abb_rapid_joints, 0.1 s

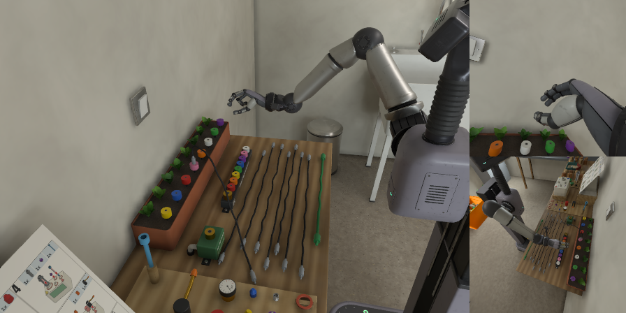R joints 152 28 -9 109 -28 49 34, 621 -272 263, 79 36 -50, 61 -47 64, 21, tips 13 22 104, 20 56 105, 5 56 105, -9 34 55. Torso joints 730. Base. Camera 325 809 808, 22 -80 -56, -97 -24 -5
MoveAbsJ [151.7,27.5,-8.6,109.2,-27.7,48.7,34.0], vmax, fine, tool0;
g_MoveTo 21.2;
Set_thumb [12.6,22.3,104.2];
Set_index [19.5,56.2,105.3];
Set_middle [5.0,56.1,105.2];
Set_ring [-8.5,34.0,55.3];
Set_torso [730.3];
Set_base [0.0,0.0,0.0];

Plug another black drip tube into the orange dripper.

MoveAbsJ [149.8,27.4,-17.5,104.8,-51.2,44.4,45.9], vmax, fine, tool0;
Set_thumb [12.5,21.8,104.0];
Set_index [19.5,56.1,105.3];
Set_middle [5.0,56.0,105.3];
Set_ring [-8.5,33.9,54.9];
Set_base [0.0,-0.2,0.0];
